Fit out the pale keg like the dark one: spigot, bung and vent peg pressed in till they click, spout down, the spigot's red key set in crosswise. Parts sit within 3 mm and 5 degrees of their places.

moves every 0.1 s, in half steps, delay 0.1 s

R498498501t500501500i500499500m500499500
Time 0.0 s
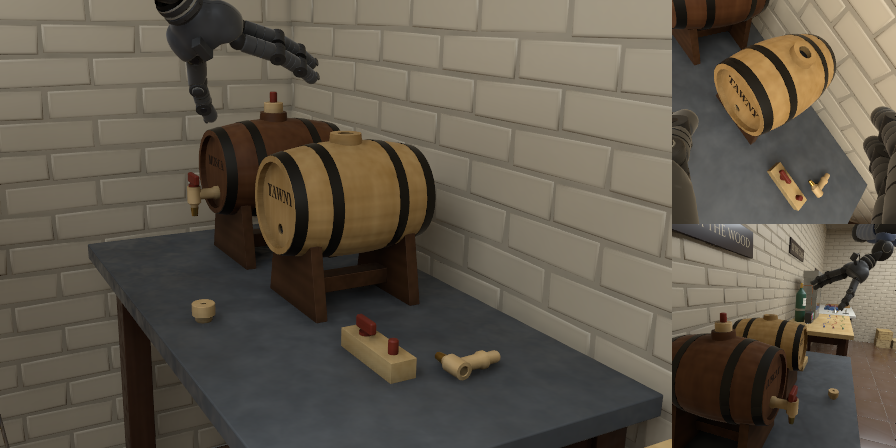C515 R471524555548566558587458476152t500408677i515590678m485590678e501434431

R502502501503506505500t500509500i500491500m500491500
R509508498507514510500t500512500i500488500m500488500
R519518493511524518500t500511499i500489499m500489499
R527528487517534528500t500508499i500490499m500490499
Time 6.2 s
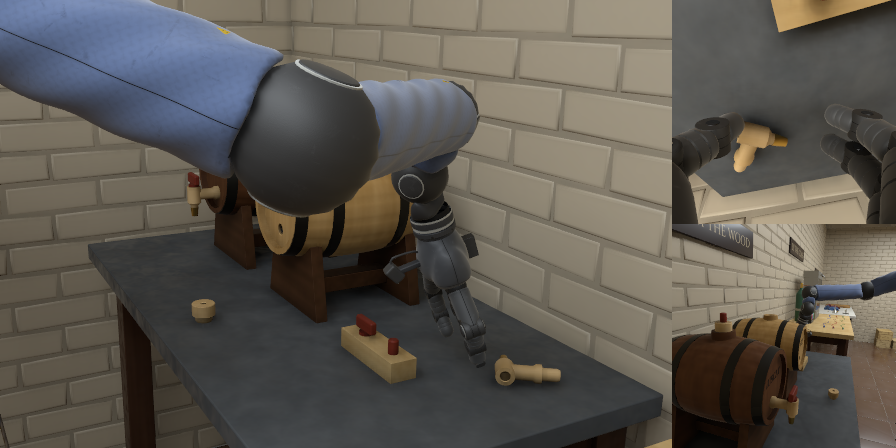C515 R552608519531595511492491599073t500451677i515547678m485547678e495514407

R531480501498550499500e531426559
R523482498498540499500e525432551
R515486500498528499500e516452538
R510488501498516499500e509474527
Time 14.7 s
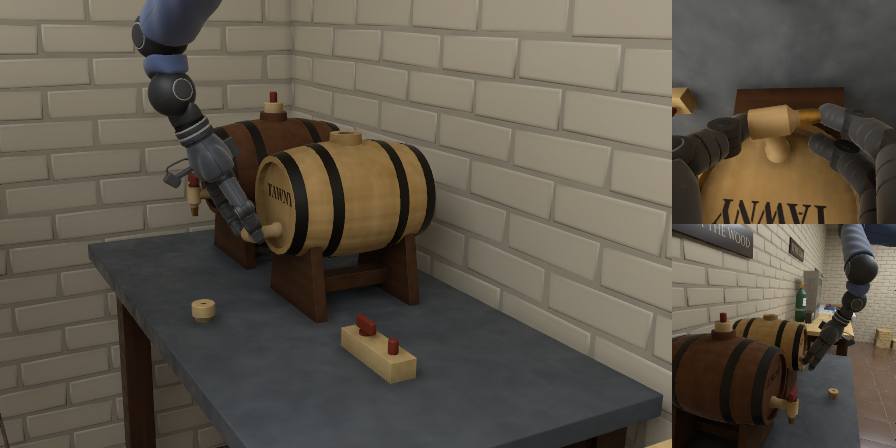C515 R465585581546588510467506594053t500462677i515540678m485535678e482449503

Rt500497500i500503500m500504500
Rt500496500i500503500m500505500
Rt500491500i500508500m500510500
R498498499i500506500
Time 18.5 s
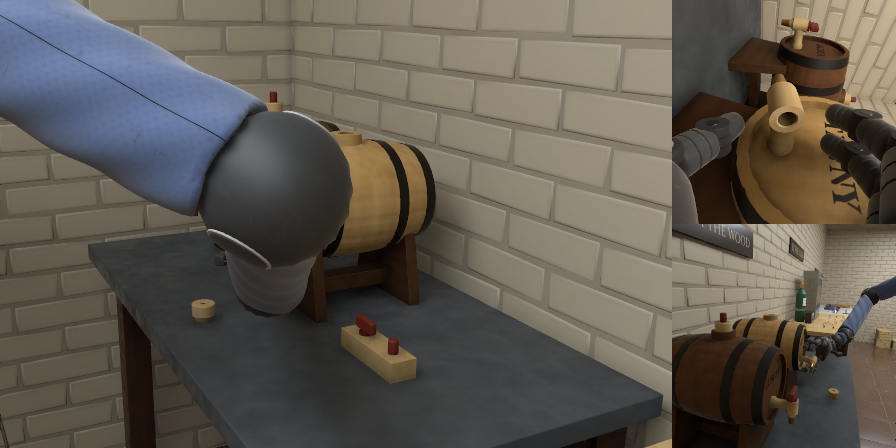C515 R471588579486507599491401506073t500452677i515547678m485547678e489526399

R497500503498500499500t500502500i500498500m500498501
R497500503494500500500t500505500i500495500m500495501
R495500503492502500500m500495500
R495498503494502500500t500505500i500495500m500495500
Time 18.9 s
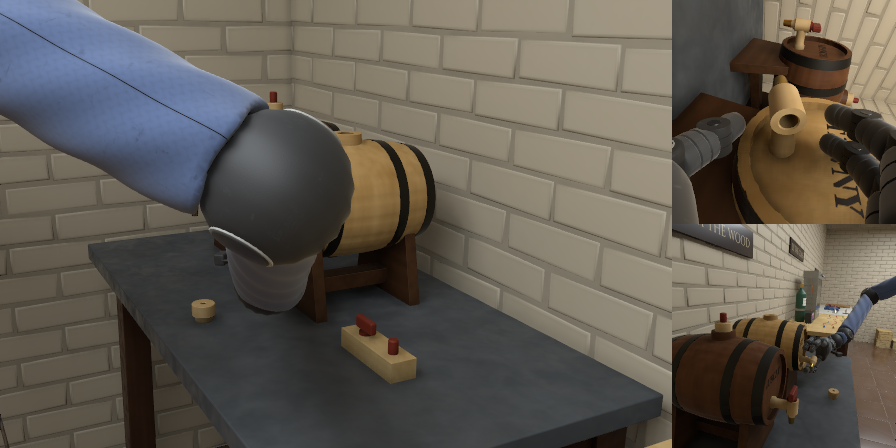C515 R471588579486509599491401508069t500453677i515546678m485545678e489525399

R495498503494502500500t500505500i500495500m500494500
R495498503494500500500t500505500i500495500m500495500
Rt500505500i500495500m500495500
Rt500506500i500494500m500494500
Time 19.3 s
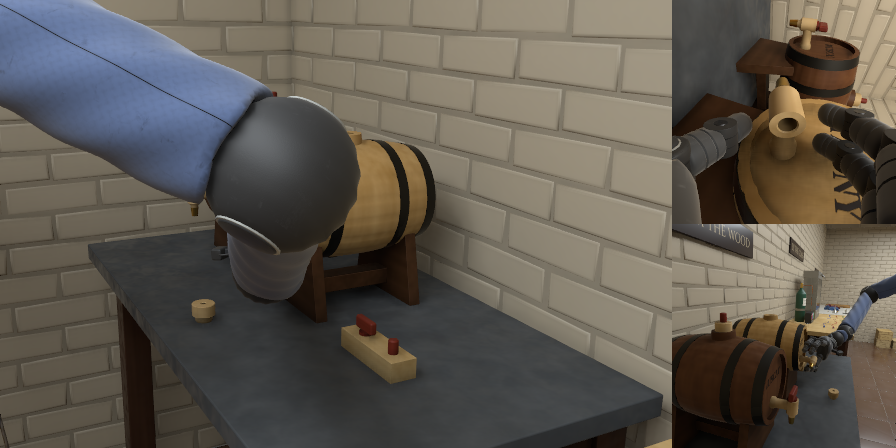C515 R471588579487514598491401513057t500460677i515540678m485538678e490523399

Rt500506500i500494500
Rt500506500i500494500m500494500
Rt500506500i500494500m500494500
Rt500506500i500494500m500494500
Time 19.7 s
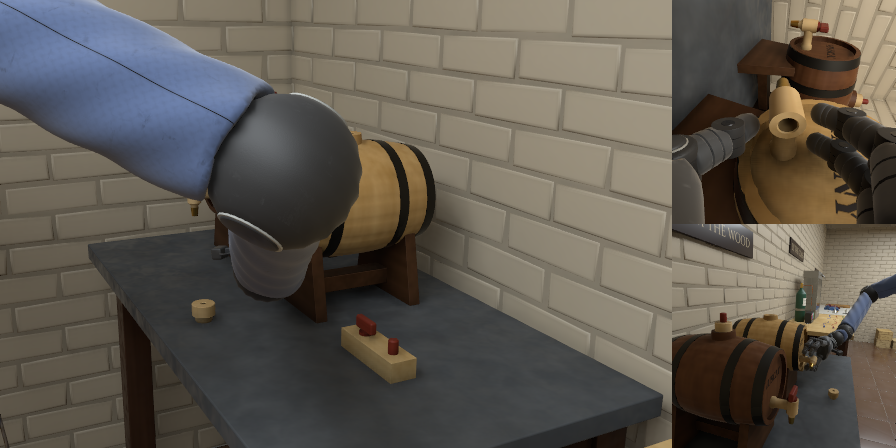C515 R470588579487514598491401513043t500467677i515533678m485532678e490523399

Rt500506500i500494500m500494500
Rt500506500i500494500m500494500
Rt500506500i500494500m500494500
Rt500506500i500494500m500494500
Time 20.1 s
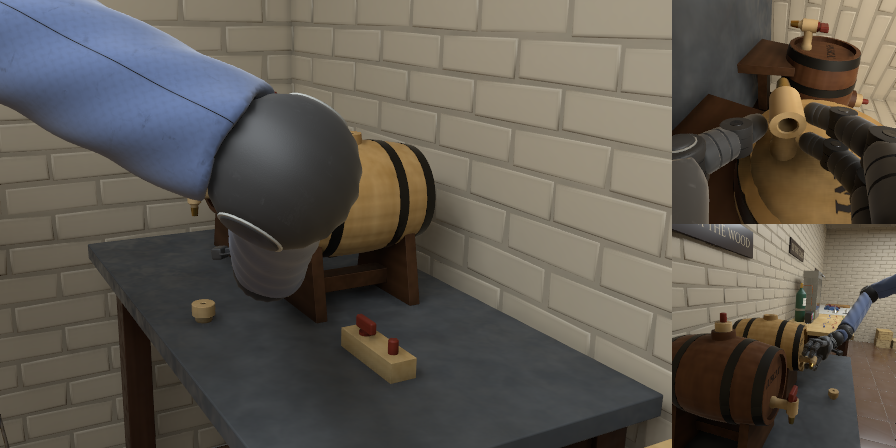C515 R470588579487514598491401513028t500474677i515526678m485525678e490523399

Rt500506500i500494500m500494500
Rt500501500i500494500m500499500
Rt500509496i500493497m500493497
Rt500518492i500487494m500486494
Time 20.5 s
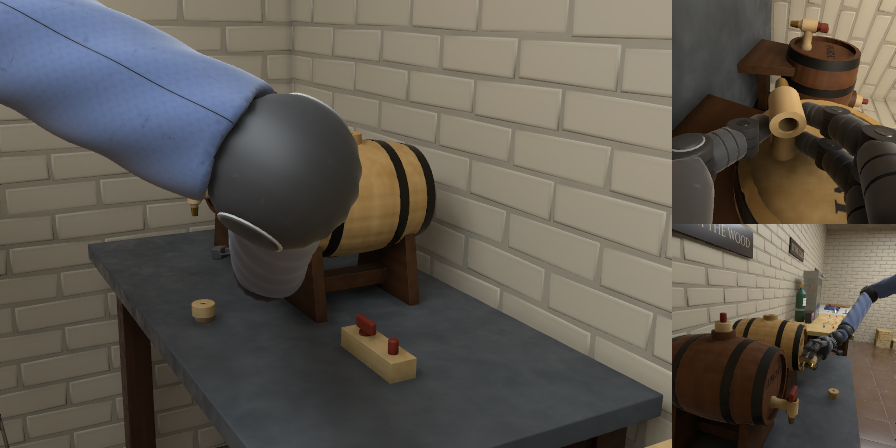C515 R470588579487514598491401513020t500479677i515521679m485521679e490523399

Rt500521490i500484493m500483493
Rt500516493i500488495m500486495
hold
hold
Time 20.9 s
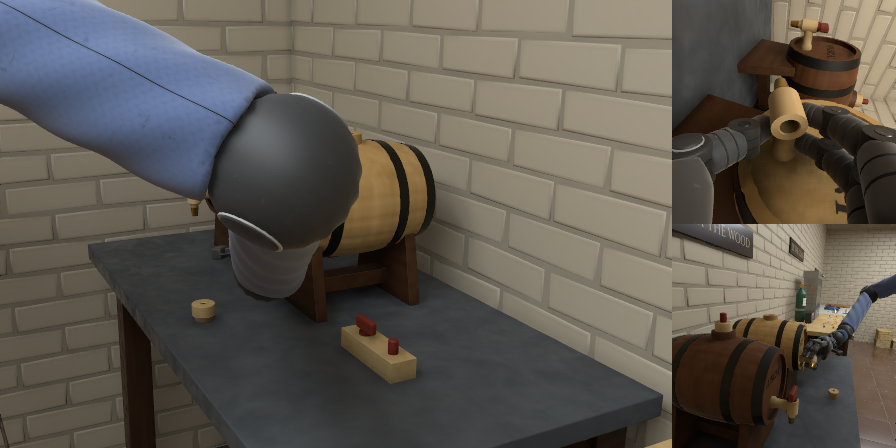C515 R470588579487514598491401513017t500481676i515520678m485520678e490523399

R499498502498500501500
R498496501490500499500
R498496501483500493500
R497494503473500486500t500516493i500487495m500485494e533426524
